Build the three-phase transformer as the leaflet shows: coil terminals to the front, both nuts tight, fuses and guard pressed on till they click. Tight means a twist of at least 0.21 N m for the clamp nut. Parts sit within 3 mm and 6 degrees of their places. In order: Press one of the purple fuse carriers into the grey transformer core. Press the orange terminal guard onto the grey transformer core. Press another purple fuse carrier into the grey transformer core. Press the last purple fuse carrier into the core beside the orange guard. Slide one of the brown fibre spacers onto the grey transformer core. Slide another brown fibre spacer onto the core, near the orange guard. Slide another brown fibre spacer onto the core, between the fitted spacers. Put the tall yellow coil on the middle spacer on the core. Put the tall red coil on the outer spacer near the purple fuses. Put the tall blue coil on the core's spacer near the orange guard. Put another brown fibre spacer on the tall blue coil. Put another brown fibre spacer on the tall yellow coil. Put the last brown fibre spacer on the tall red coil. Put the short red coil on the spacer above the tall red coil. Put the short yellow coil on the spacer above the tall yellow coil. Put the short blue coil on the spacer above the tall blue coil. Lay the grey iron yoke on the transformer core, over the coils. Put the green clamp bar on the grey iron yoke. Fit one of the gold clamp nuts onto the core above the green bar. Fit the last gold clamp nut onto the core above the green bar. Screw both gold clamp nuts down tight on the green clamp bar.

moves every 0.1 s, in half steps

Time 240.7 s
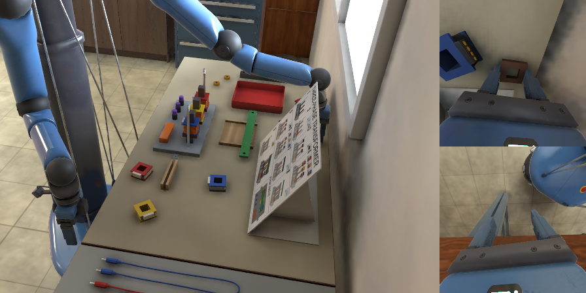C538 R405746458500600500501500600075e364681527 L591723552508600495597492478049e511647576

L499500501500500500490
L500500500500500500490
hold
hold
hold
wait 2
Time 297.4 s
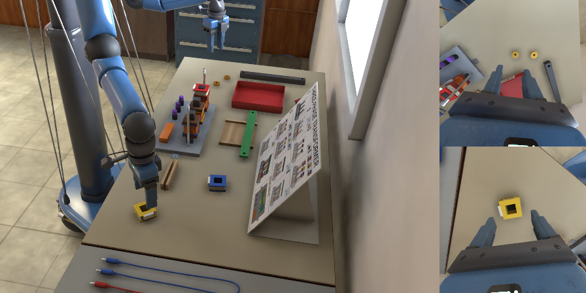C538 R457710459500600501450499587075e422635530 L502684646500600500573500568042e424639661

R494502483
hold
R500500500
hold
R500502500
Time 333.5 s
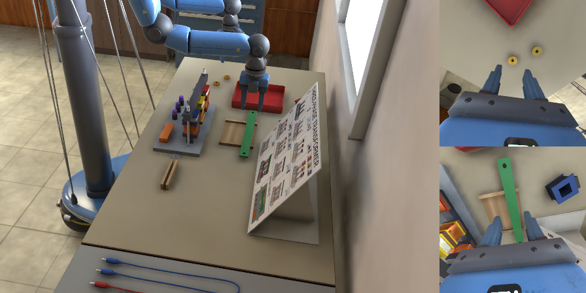C538 R535702564500600500599500483048e456634571 L516703661500600499406499466046e438636677

R496558476
R496562473
R494558477
R494552483
R497540491
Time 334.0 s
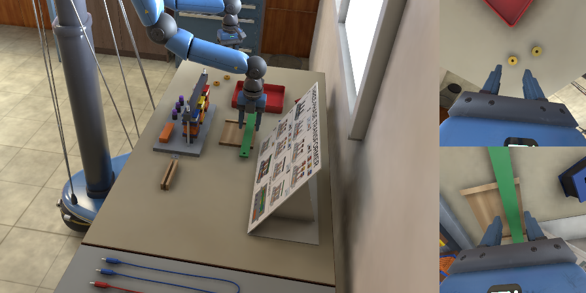C538 R534718558500600500599500483048e459632568 L516703661500600499406499466046e438636677

R500526497500500500460
R500514500500500500460
R500504500499500499460
R500500500500500500460
hold
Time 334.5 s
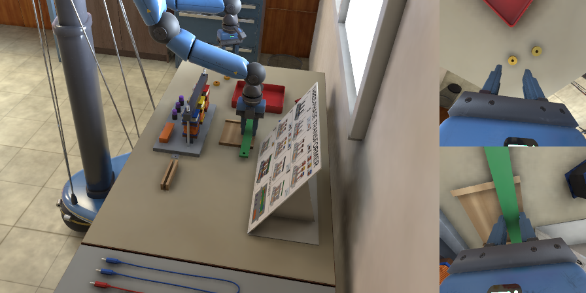C538 R534722557500600500599500483029e461631568 L516703661500600499406499466046e438636677

hold
hold
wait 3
R500486500500498500500 L499508501
R500472500 L499520501
R499454501 L497530503
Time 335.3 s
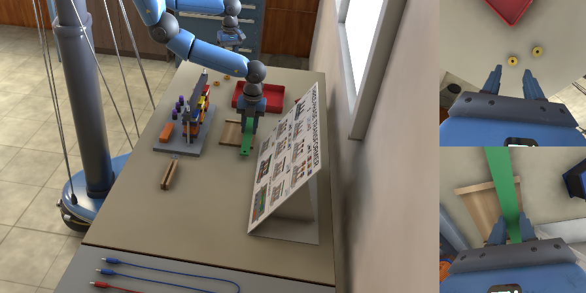C538 R534719557500600500599500484029e460632568 L516705661499600499406499466046e438636677

R494440503 L499536504
R480434506 L499532504501498499500
R466432508500500500500 L499524504
R450428510
R442424510500500500500 L499502501
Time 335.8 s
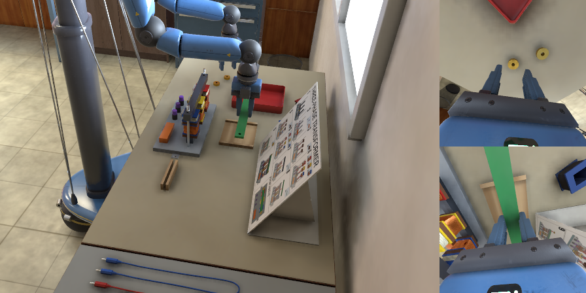C538 R527701559500600500599499484029e448636570 L516712662500600500406500465046e439636677

R436426510
R432428511
R428432512
R424438514
R418452514
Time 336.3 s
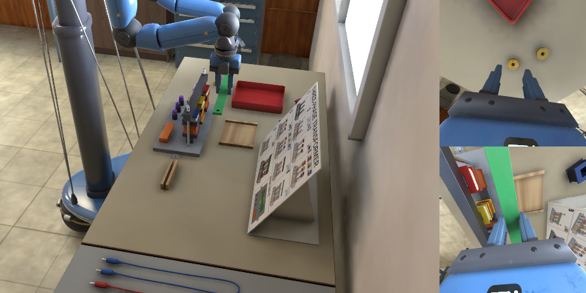C538 R508682562501600500599499484029e430639573 L516712662500600500406500465046e439636677

R414466515
R419482515
R433494512
R452502508
R467504507
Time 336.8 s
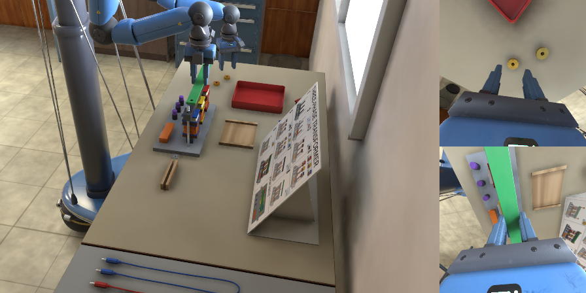C538 R489677565501600500599499484029e412638575 L515712662500600500406500465046e439636677

R484502504
hold
hold
hold
R499504499
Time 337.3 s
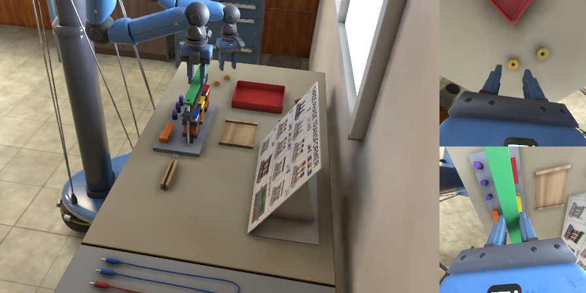C538 R487678565500600500599500484029e410637575 L516712662500600500406500465046e439636677

R500510497
R500518497
R500520500
R499512501
R499504501500500500500
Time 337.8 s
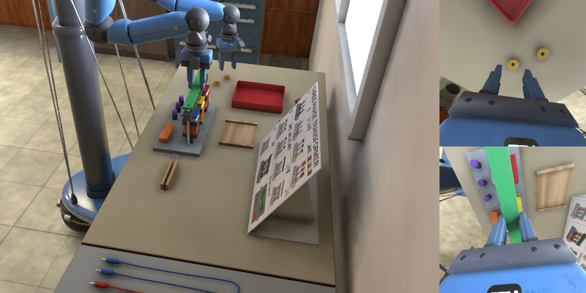C538 R487682565500600500599500483029e409637576 L516712662500600500406500465046e439636677

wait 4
R500498500
hold
hold
R501506499
R503514497
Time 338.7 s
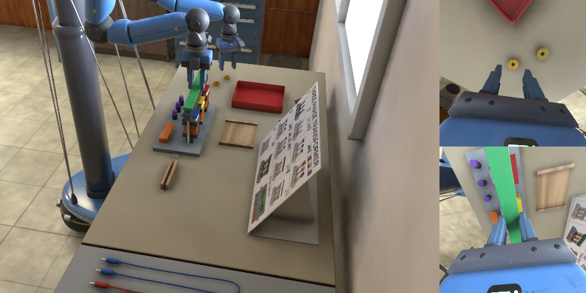C538 R487683565500600500599500484029e409637576 L515712662500600500406500465046e439636677

R503514497
R501510499
R496506504
R493504510
R494502508
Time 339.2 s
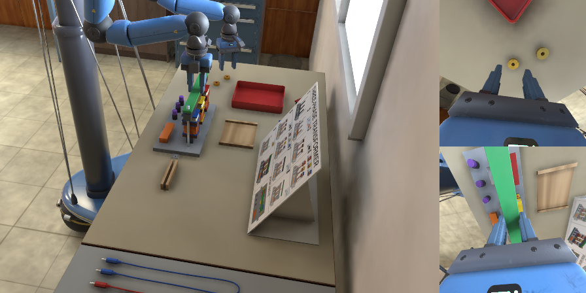C538 R487685565501600499599499483029e408637576 L516712662500600500406500465046e439636677

hold
R500502500
R504504493
R503504494
R499504501
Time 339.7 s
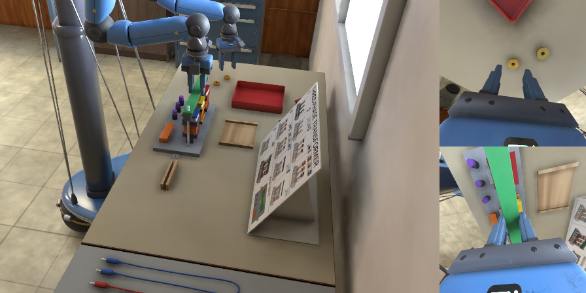C538 R487686565500600500599500483029e409637576 L515712663500600500406500465046e439636677

hold
hold
hold
hold
L500510500
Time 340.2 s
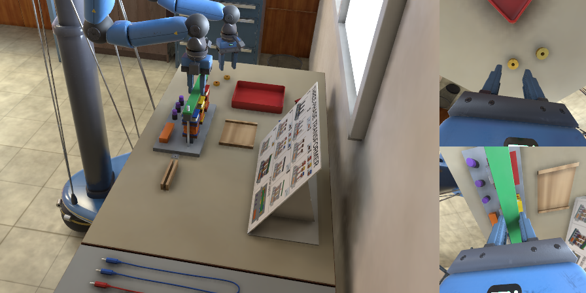C538 R487687565500600500599500484029e408637576 L515712662500600500406500465046e439636677

L500522497
L501534496
L500542497
L499538499
R500502500500500500515 L500526500499500499460
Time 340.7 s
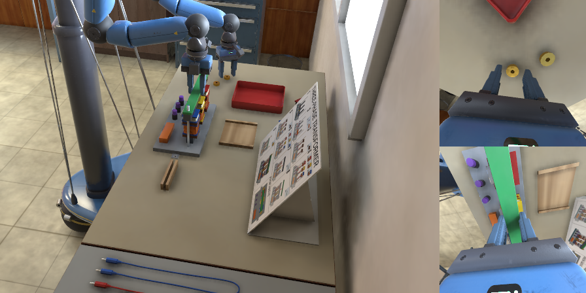C538 R487687565500600500599500484029e408637576 L516722662500600500406500465046e442635676

L500514500499500499460
L500506500500500500460
L500500500500500500460
hold
L500500500
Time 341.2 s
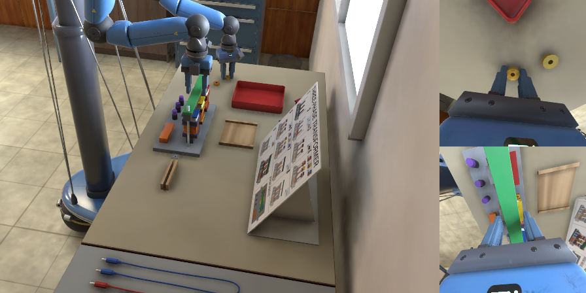C538 R487687565500600500599500484044e408637576 L516724662500600500406500465027e443635676

hold
hold
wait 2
R500484500 L499486499
R500468500 L499470499
R506460497501498499500 L497452497501500501500
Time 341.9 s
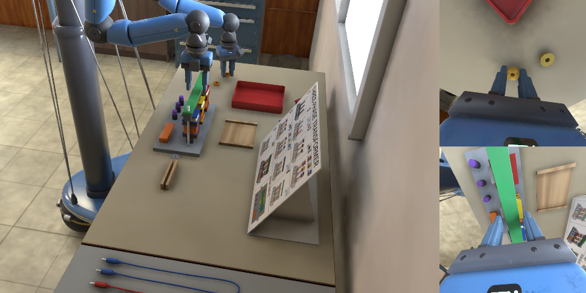C538 R487683565500600500599500484044e409637576 L515719662500600500406500465027e441635676

R513462493500496497500 L496440493
R528478483497494494500 L489434474
R544496473497490491500 L482434453
R560514464496482487500 L475436435
R568530458493476484500 L469442423
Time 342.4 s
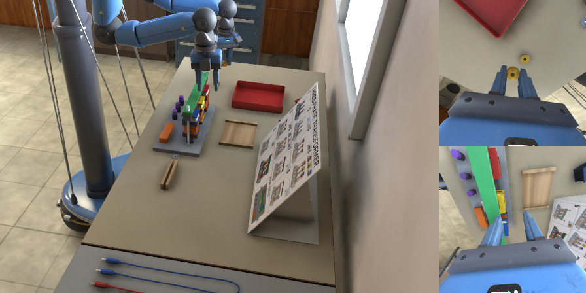C538 R499681558509600498599491495044e416638575 L511701650500600500406500465027e435637675

R568548458490474482500 L467446415
R561560462490472482500 L467450412
R551564469492476483500 L465452411
R543558478492482486500 L465454411
R530546485494490491500 L467454409
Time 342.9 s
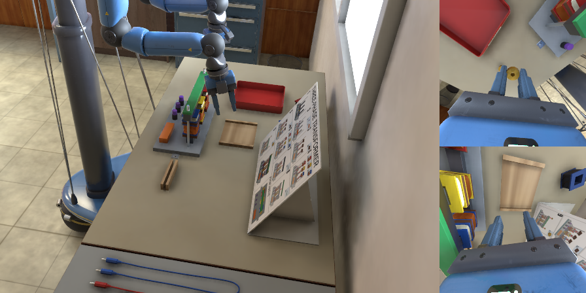C538 R513697550523597494596478517044e422639574 L502688626500600500406500465027e434636670

R518530490497496494500 L467454409
R510516496 L469452409
L469454412
L474462422
L479470433
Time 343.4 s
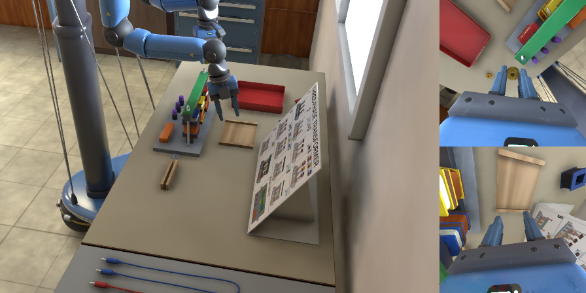C538 R515700549525597493596476518044e424639574 L494677603500600501406500465027e438634659

L488478450
L493486467
L496494484
L499498496
hold
hold
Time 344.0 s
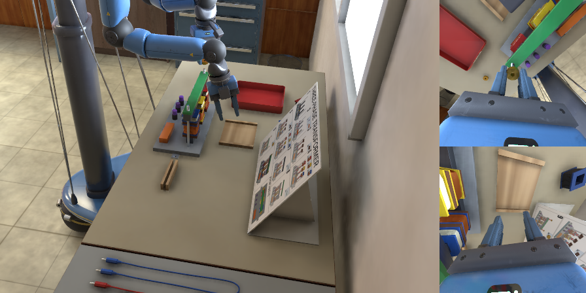C538 R515700549525597493595476518044e424639574 L492674597500600500406500465027e440632655

hold
L499508501
L499516501
L499518501
L497518500500502497500
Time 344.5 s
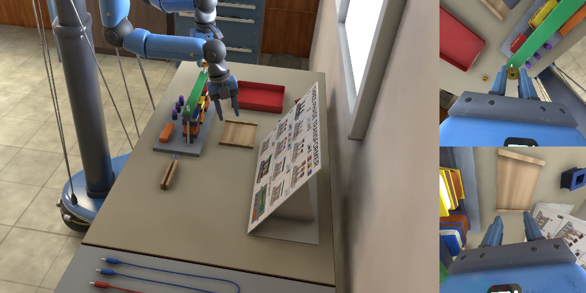C538 R515700549525597493596476518044e424639574 L492677597500600500406500465027e440632655

L497518500
L500518500500500500500
L500516500
L500522500
L500528500
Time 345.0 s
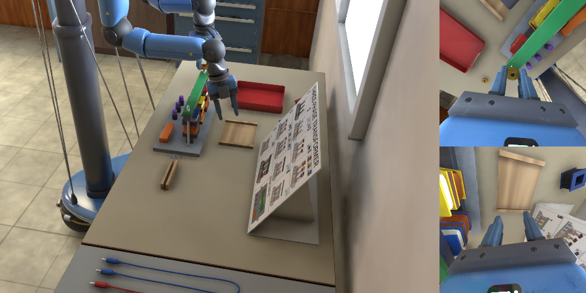C538 R515699549525597493595476518044e424639574 L492679597501600500406501465027e439632655

L501530501
L501528501
hold
hold
hold
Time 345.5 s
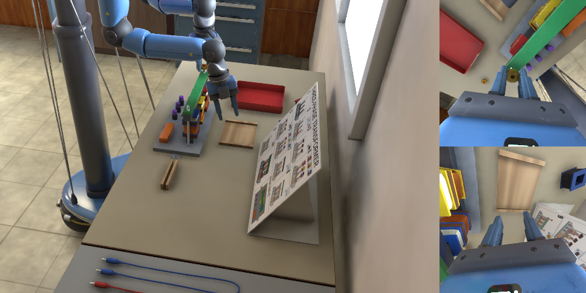C538 R515699549525597493595476518044e424639574 L492681596501600500406501465027e439632655

L499510501500500500500
L499502501
L499500501
hold
hold
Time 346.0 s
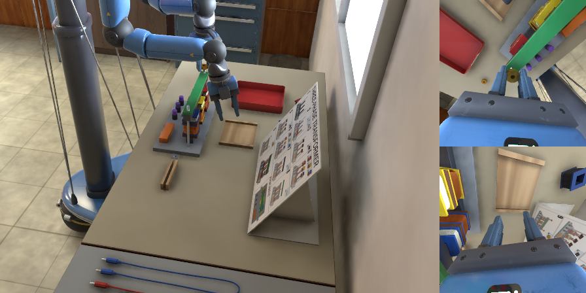C538 R515700549525597494596477518044e424639574 L492681596501600500406501465027e439633656

L500492500
L503488500
L504490499
L503496500
hold
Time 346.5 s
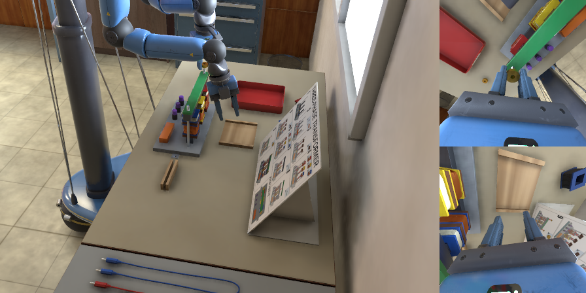C538 R515700549525597493596476518044e424639574 L493679596501600500406501465027e439632655

hold
hold
hold
hold
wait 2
L499508501
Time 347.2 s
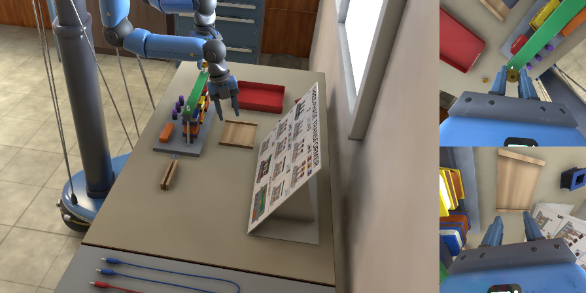C538 R515700549525597493596476518044e424639574 L493679597501600500406501465027e439632656

L499514501
L500516500
L501514499
L500510500
hold
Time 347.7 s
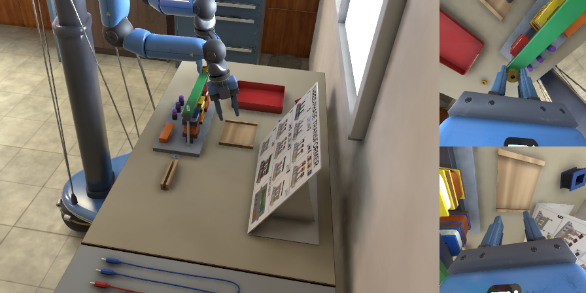C538 R515700549525597493596476518044e424639574 L492683597501600500406501465027e439633656

hold
hold
L500506500
L500514500
L500510500
hold
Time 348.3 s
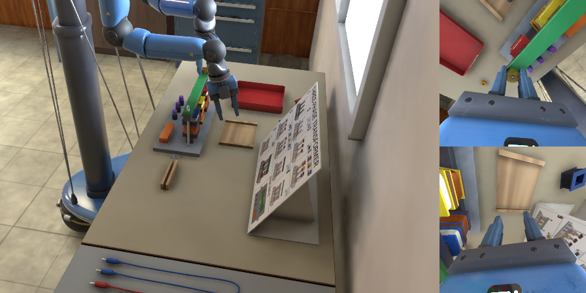C538 R515699549525597493595476518044e424639574 L493684597501600500406501465027e439632656

hold
L500506500501502499515
hold
L499506501500500500500
hold
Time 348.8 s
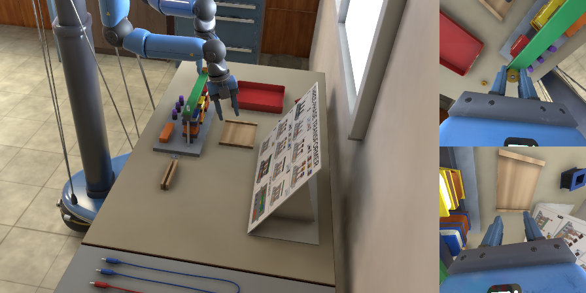C538 R515700549525597493595476518044e424639574 L492684597501600500406501466031e439633656

hold
hold
L500500500
L500490500
L500476500
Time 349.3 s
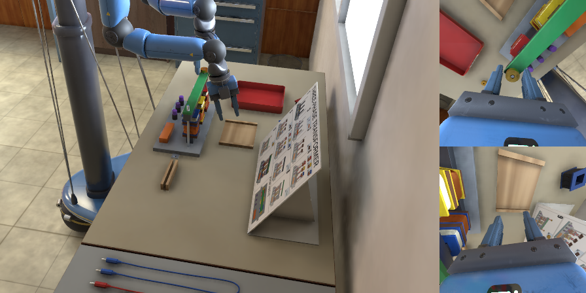C538 R515700549525597493595476518044e424639574 L492683597501600500406501466042e439633656

L503462503
R500500503 L508458509
R500500514 L523460523500498497500
R503500528500498500500 L538466541500496497500
R505500548499494501500 L552470558499494496500
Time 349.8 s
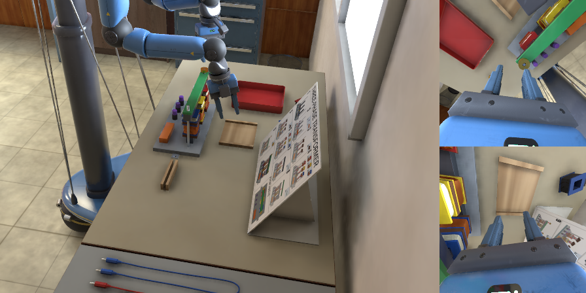C538 R516700553525597494595477519044e423639574 L499673603503600500407502464042e440632657

R507500569499490504500 L563474570497492491500
R505504588497482506500 L569476575497490489500
R505506599497474508500 L570478577497488489500
R501510603496470510500 L570480574497488489500
R499514602497468511500 L570482574496488487500
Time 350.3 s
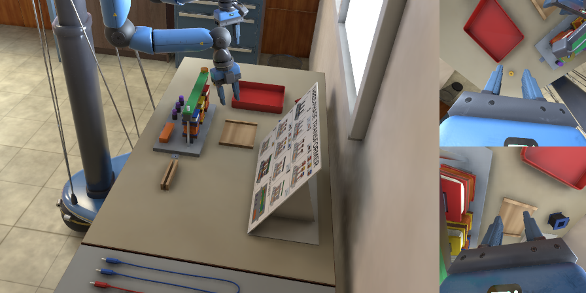C538 R516702579519598494590485540044e425639573 L518667624513599497412510454042e444633664

R498516600499466510500 L572480575496488487500
R497514596499466510500 L570480577496488487500
R495514595499466510500 L569480575497488489500
R494514593500464511500 L566480572499490490500
R491514593500464511500 L559484563497494491500
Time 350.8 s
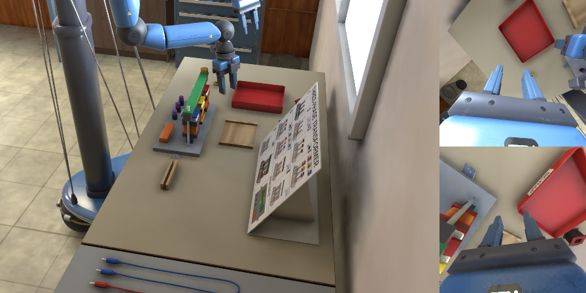C538 R515706605511599497574494568044e434638576 L536661645523597495418517445042e450632669

R488512593500466511500 L549490553497496494500
R484512597501466510500 L535494538
R481512600501466510500 L522498526501498499500
R475512600503468509500 L511498514
R471512599503472509500
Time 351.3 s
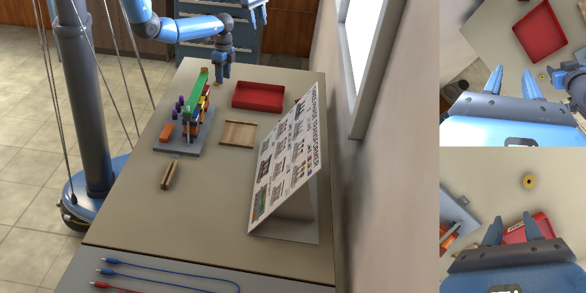C538 R509710632502600499549500587044e443636585 L544660653525597495419518444042e455630672

R471514588503478506500
R477512571501486504500 L499500499
R483512551
R488508534501498501500
R493506516
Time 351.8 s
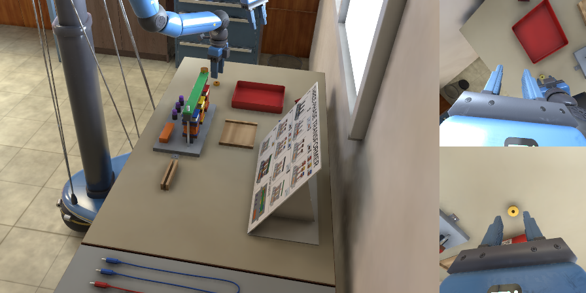C538 R504713647500600499541501591044e448634594 L543660653525597495419518444042e455630672

R499500504
hold
hold
hold
hold
R500510500
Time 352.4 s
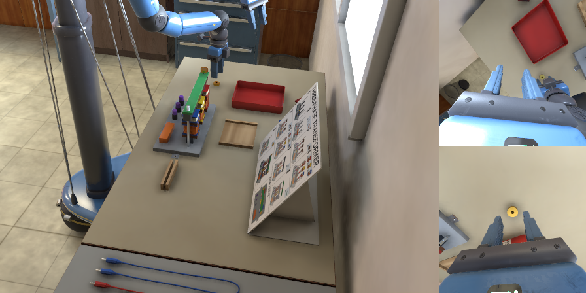C538 R504713647500600500541500591044e448633595 L543660652525597495419518444042e455630672

R499524499
R499536499501500499500
R501542499
R501536499
R500526500500500500460
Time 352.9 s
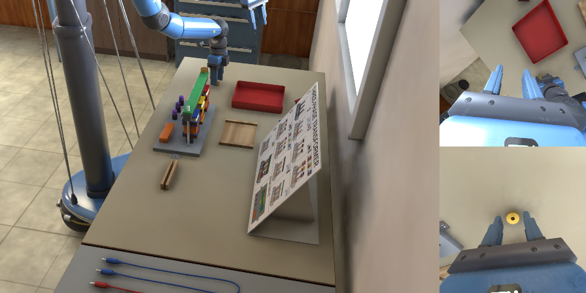C538 R504722647500600500541500591044e451632597 L543660652525597495419518444042e455630672

R500514500500500500460
R500504500501500499460
R500500500
R499500499500500500464
hold
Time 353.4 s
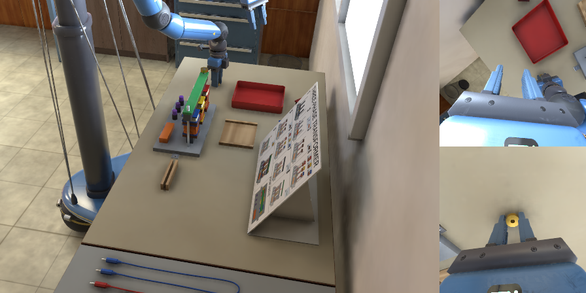C538 R504724647500600501541499591026e451632597 L543660652525597495419518444042e455630672

hold
hold
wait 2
R499486501
R499468501
R501454499
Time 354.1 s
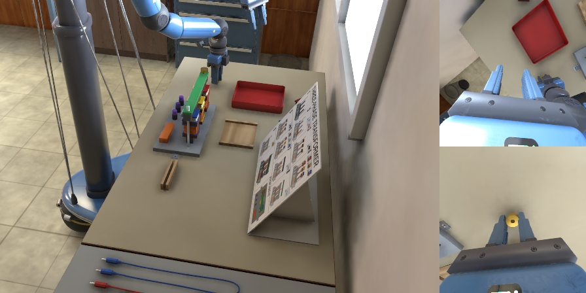C538 R504719647500600501541499591026e450633596 L544660652525597495419518444042e455630672

R503444492497494500500
R510444470497476500500
R516450448500458500500
R520456429500440500500
R523462421500426500500
